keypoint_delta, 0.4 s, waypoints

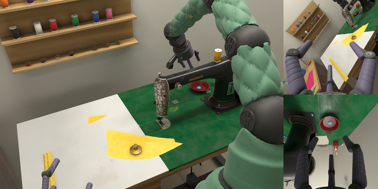R 207 633 1109, 42 86 30, -84 24 48, 74. L -210 526 408, 14 7 99, 94 29 -15, 102. Camera 793, -3 58 81, 100 6 0

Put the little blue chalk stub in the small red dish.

done
